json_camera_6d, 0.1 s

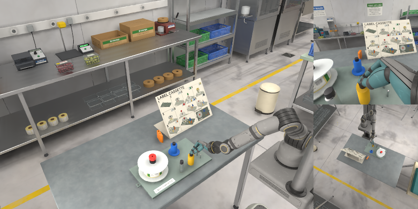R 200 269 1312, -72 63 28, -15 -54 83, 0, tips 15 32 105, 15 40 105, 5 38 52. Base. Camera 1062, -4 -83 -55
{"arm": {"position": [0.200, 0.269, 1.312], "rotation": [-0.675, -0.554, -0.487, -0.151, -0.543, 0.826], "gripper": 0.000, "thumb": [0.015, 0.032, 0.105], "index": [0.015, 0.040, 0.105], "middle": [0.005, 0.038, 0.052]}, "base": [0.000, 0.000, 0.000]}

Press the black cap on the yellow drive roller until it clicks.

{"arm": {"position": [0.202, 0.283, 1.320], "rotation": [-0.681, -0.549, -0.485, -0.153, -0.540, 0.827], "gripper": 0.000, "thumb": [0.013, 0.038, 0.103], "index": [0.016, 0.038, 0.104], "middle": [0.005, 0.037, 0.058]}, "base": [0.000, 0.000, 0.000]}
